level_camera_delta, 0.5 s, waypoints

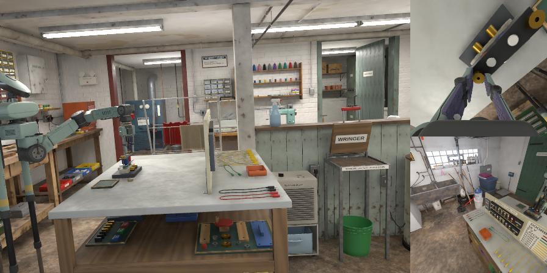R -493 317 1952, 0 100 0, -77 0 -64, 23. Base. Camera 1316, -1 13 99, 100 6 0

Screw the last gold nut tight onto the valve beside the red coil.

R500500499500607500496 B500500500
